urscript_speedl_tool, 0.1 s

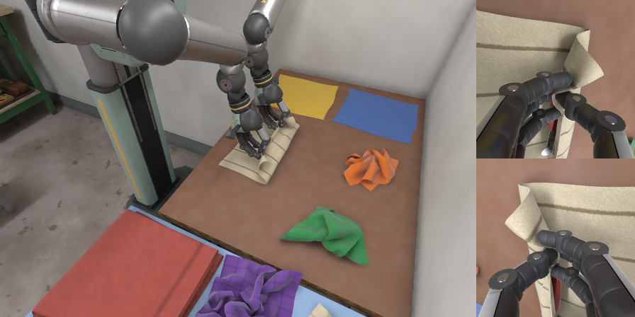R 52 579 623, 33 93 -18, -83 37 42, 0, tips 0 -6 145, 23 -10 141, 0 9 149, -23 -2 144. L 124 580 760, 34 93 -17, 82 -38 -42, 0, tips 0 9 145, 23 7 141, 0 -8 148, -23 2 144. Base. Camera 1429, -1 70 71, 100 2 0

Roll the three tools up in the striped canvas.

speedl(in_tool([0.000, 0.000, 0.000, 0.00, 0.00, 0.00]), a=5) # right
rq_move(254) # right
set_thumb([0.000, -0.019, 0.020]) # right
set_index([0.000, 0.018, 0.016]) # right
set_middle([0.000, 0.008, 0.011]) # right
set_ring([0.000, 0.015, 0.009]) # right
speedl(in_tool([0.000, 0.000, 0.000, 0.00, 0.00, 0.00]), a=5) # left
rq_move(255) # left
set_thumb([0.000, 0.009, 0.005]) # left
set_index([0.000, -0.021, 0.012]) # left
set_middle([0.000, -0.010, 0.000]) # left
set_ring([0.000, 0.000, 0.000]) # left
set_base([0.000, 0.000, 0.00])
